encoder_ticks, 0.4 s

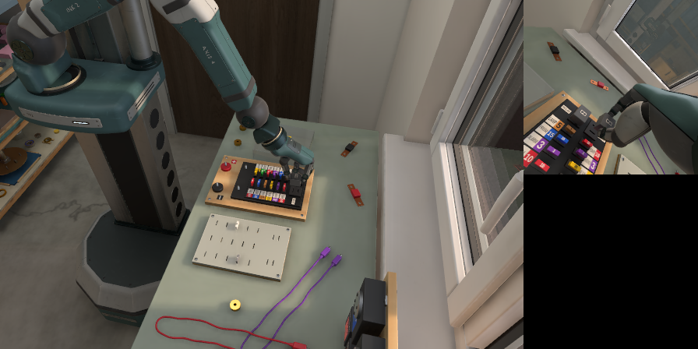R joints -90 53 100 -10 0, 43 598 793, 0 -1 -100, 0 100 -1, 12, tips 15 28 124, 15 64 125, 7 45 63. Torso joints 645. Base. Camera 726 659 1533, -66 -15 -73, -22 98 -1
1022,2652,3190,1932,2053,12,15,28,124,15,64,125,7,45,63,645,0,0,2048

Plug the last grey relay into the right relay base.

1024,2694,3170,1909,2066,0,19,62,109,22,29,108,7,45,63,645,0,0,2048
